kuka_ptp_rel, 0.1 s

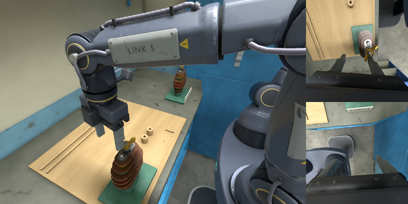R joints -3 -30 -3 113 -22 98 -2, 198 -320 289, 0 0 -100, 0 -100 0, 110. L joints -25 20 -32 84 -10 77 74, 468 283 224, 0 0 -100, -98 21 0, 64. Torso joints 500. Base. Camera 250 501 534, 34 -76 -56, -91 -42 2

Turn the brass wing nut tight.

L: PTP_REL {A1 -0.54, A2 0.96, A3 -0.52, A4 -0.90, A5 0.53, A6 0.23, A7 3.78}
L: GRIP(63.4)
